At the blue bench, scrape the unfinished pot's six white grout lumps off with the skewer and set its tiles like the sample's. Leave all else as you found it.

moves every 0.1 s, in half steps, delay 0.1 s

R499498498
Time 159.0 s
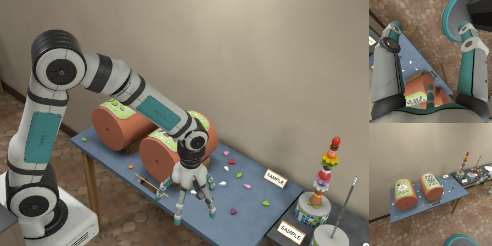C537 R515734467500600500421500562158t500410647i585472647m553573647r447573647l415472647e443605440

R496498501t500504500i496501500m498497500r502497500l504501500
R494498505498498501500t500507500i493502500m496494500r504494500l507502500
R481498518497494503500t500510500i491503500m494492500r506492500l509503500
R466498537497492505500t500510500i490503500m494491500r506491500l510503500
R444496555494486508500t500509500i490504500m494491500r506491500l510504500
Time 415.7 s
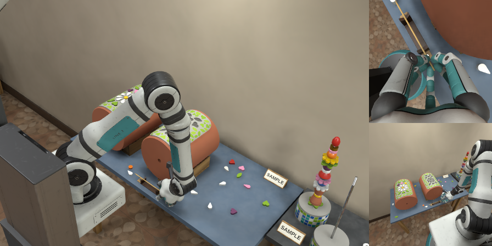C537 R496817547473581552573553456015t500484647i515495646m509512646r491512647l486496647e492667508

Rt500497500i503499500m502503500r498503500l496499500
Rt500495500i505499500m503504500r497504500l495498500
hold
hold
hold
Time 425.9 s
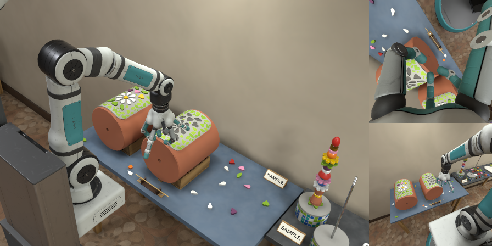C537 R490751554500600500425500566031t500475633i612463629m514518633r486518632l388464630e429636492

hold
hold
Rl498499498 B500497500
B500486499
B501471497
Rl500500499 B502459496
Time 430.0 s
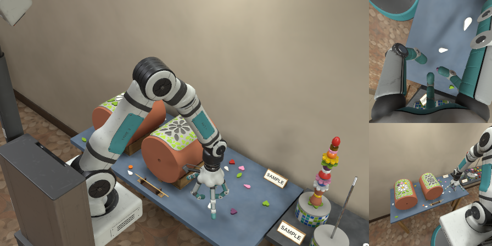C537 R539800529500600495595502532034t500475633i612464629m515520633r486520632l388464630e488654504

R506556513506578498500
R503546510506566498500
R502536509504550499500
R501520504502532499500
R498510501502516499500
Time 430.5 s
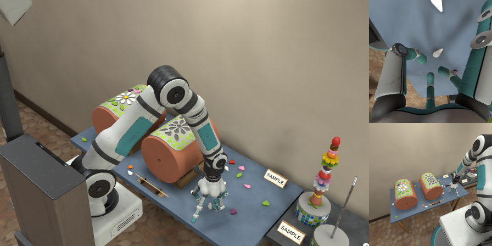C537 R541814532499600499595500468034t500475633i612464629m515520633r486520632l388464630e497662509

hold
R499500498
hold
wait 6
R497498500
hold
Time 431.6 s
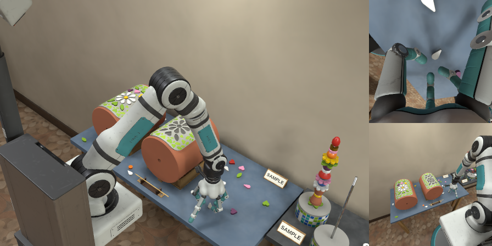C537 R541816533500600500592500461034t500475633i612464629m515520633r486520632l388464630e498663509

hold
hold
R503506510500502500500t500504500m497497500r502497500
R505516519t500505500m497496500r503496500
R506526516500502500500t500505500m497496500
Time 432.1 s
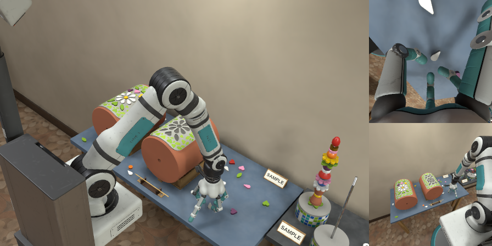C537 R541817534500600500592500461031t500477633i612464629m514519633r486519633l388464630e498664510

R503528510t500505500m497495500r503496500
R500522503t500505500m497495500r503496500
R500514500t500505500m497495500r503496500
Rt500505500m496495499r503496500
R499502498t500505500m496496499r503496500
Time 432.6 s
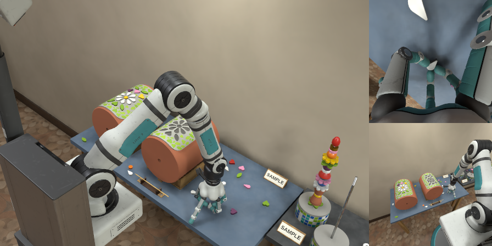C537 R541823536500600500592500460016t500485633i612464629m510512633r491513633l388464630e502669513

Rt500501499m499499499r500499499
R499500498t500502497i499500501m498498497r501498497
Rt500503497i494502505m498497497r502497497l502501502
Rt500504497l504501503
Ri494502505l505501504
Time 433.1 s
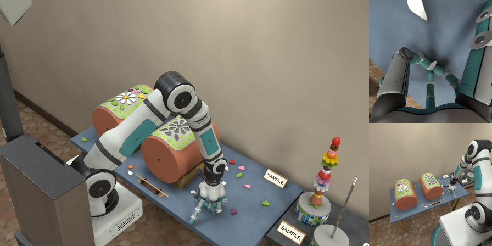C537 R542823536500600500592500460013t500486632i610464632m509511633r491512632l389464631e502669513

Ri494502505l504501503
Ri494502504l505502504
Rt500504497i494502504l506502505
Rt500505497i494502504m498497498r503496497l506502505
R499494498i494502504l506502504
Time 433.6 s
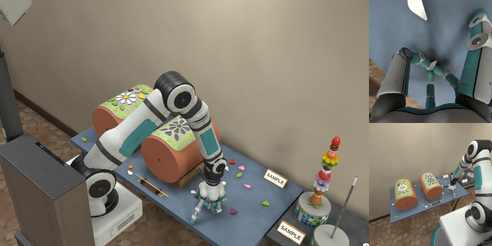C537 R542823536500600500592500460013t500486632i601467638m508511632r491512632l396466637e502669513

R500486500500502500500i493502504m497497498l503501502
R498466510501504502500t500505496i493502504
R495446522504506502500i493502504m497496497r503495496l503501502
R494422536508510504500
R490408547511514507500
